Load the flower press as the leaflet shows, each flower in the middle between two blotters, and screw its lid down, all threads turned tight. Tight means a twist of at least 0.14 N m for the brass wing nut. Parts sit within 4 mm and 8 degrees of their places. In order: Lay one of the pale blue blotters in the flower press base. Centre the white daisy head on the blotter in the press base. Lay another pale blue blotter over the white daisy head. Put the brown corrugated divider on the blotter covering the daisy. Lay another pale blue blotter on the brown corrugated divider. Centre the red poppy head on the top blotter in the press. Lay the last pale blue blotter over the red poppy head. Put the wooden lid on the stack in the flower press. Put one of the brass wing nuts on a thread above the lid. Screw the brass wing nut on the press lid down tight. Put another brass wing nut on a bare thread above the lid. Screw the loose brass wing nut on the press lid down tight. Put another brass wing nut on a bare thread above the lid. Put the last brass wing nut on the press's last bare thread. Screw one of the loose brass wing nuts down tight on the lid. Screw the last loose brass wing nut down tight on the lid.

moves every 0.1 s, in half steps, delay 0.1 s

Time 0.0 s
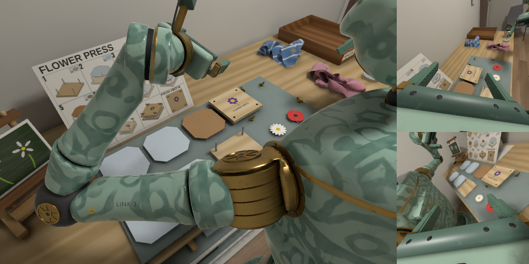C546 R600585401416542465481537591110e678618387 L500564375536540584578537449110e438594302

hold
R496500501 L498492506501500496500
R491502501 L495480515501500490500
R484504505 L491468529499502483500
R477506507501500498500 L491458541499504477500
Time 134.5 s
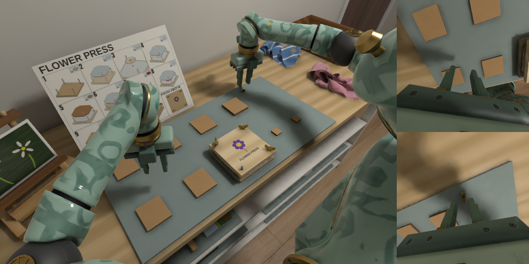C546 R537639445500600500590500544029e599583406 L468626338500600500599500511036e446586271

hold
hold
R503516503500496500500
R506534506500492500500
R505542506
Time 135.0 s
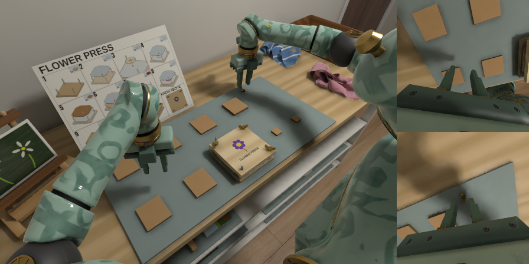C546 R538641445500600500589500546029e599583406 L468626338500600500599500511036e446586271

R501536503
R500520500
R501506498
hold
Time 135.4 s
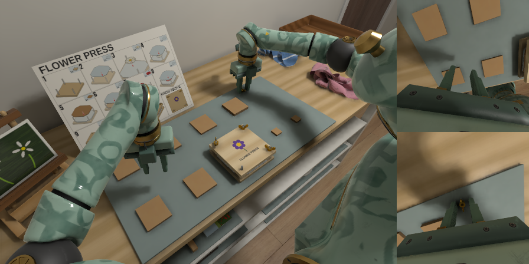C546 R538647446500600500588500547029e599587406 L468626338500600500599500511036e446586271

hold
R500498500500500500472
hold
hold
hold
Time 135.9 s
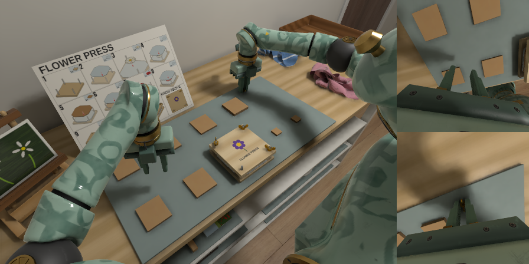C546 R538647446500600500588500547013e598587406 L468626338500600500599500511036e446586271

R503496499
R503484499
R501468498500498500500
R499446496500486500500
R499432489500474500500
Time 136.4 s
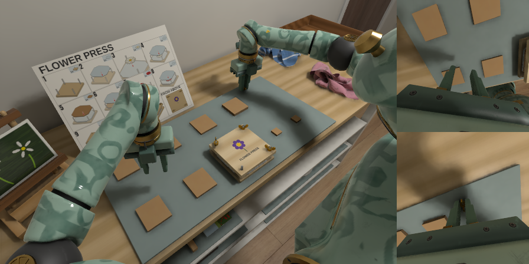C546 R538644446500600500588500547013e599585406 L468626338500600500599500511036e446586271

R499434475500468500500
R497446457500464500500
R494460433500464500500
R491474414500464500500
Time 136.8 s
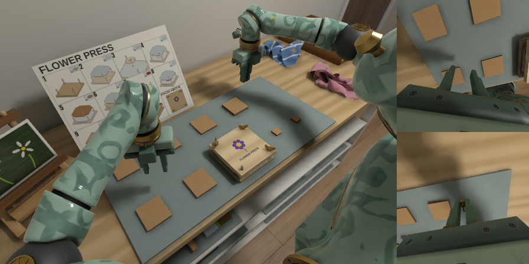C546 R537631441500600500575500566013e602578406 L468626338500600500599500511036e446586271

R491486401498464499500
R488494398498464499500
R488498396498464499500
R488500396498462499500
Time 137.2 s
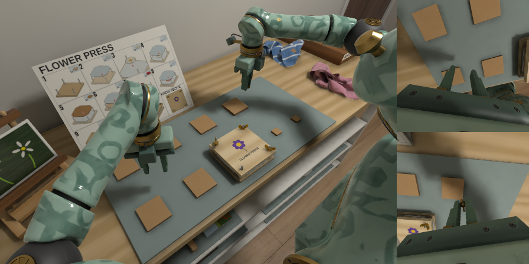C546 R535628421500600501555499583013e607575407 L468626338500600500599500511036e446586271

R488500396498462499500
R488500396499462502500
R487500393499464502500e478508497
R487500393498464499500e468506494
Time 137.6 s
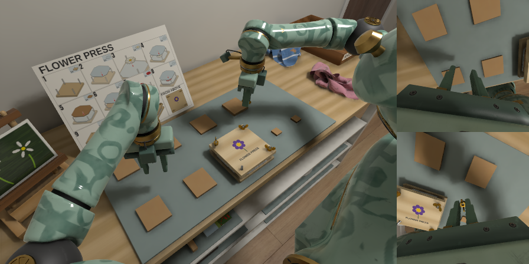C546 R533628399500600501530499595013e606575407 L468626338500600500599500511036e446586271

R486500395498462499500e461504492 Le501506503
R488498396498462499500
R488500396500462500500
R488500396500464500500
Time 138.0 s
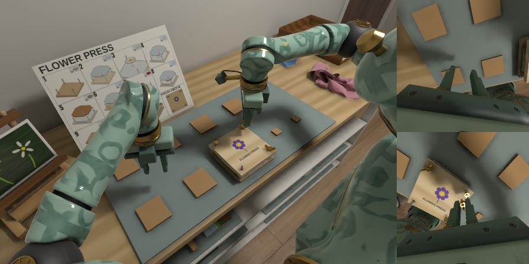C546 R530628377500600500503500600013e598576405 L468626338500600500599500511036e446587271

R487500393498468499500
R488502396498472499500
R489506413500472500500
R493508435499474502500
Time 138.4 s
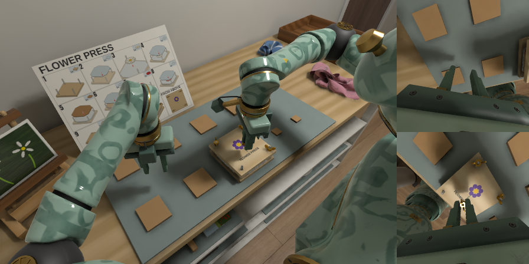C546 R527628355500600500478500598013e584575400 L468626338500600500599500511036e446587271

R497508463497480501500
R499506483498488499500
hold
hold
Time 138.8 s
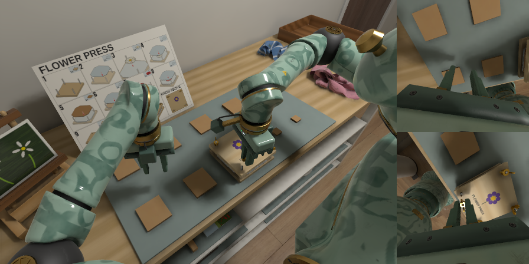C546 R526630345500600500464500593013e578576397 L468626338500600500599500511036e446587271

hold
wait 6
R493502496
R485506493
R485508493
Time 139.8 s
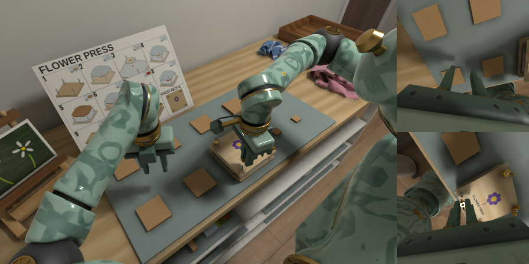C546 R526630345500600500464500593013e577576397 L468626338500600500599500511036e446587271

R491508495
R497508497
R501508498
R500506500
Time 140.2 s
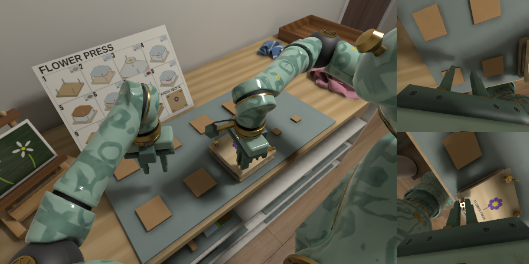C546 R523632344500600500464500593013e575577396 L468626338500600500599500511036e446587271

R502506501
R503508499
R501508498
R501504498
